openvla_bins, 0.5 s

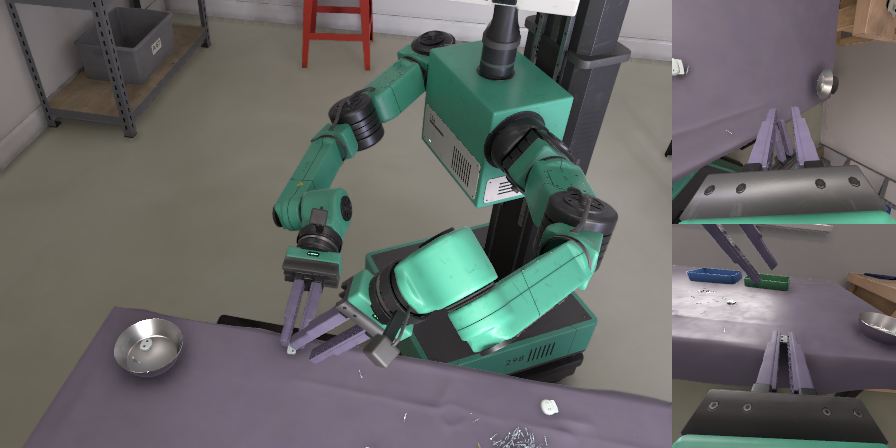R -58 156 893, -20 78 -59, -98 -13 16, 11. L -32 148 785, -65 47 60, -73 -60 -32, 21. Camera 1402, 0 -75 -66

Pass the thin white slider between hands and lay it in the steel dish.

129 117 120 129 86 164 24 122 126 145 134 128 128 66
